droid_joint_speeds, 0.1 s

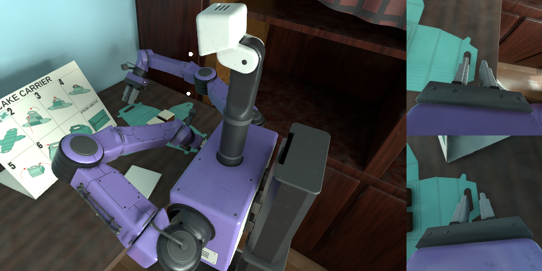R joints 96 41 76 37 109 103 -121, 659 -335 816, 9 64 -76, 99 -14 0, 27. L joints 114 -2 76 113 82 28 17, 244 -246 816, -10 -70 -71, -99 14 0, 27. Torso joints 556. Base. Camera -66 467 1525, 29 -70 -66, -90 -44 7

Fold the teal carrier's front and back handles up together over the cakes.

[-0.07, -0.18, -0.07, -0.27, -0.05, 0.17, -0.23, 0.71, -0.05, -0.01, -0.09, 0.00, -0.12, -0.08, 0.09, 0.71, 0.000, 0.000, 0.000, 0.00]
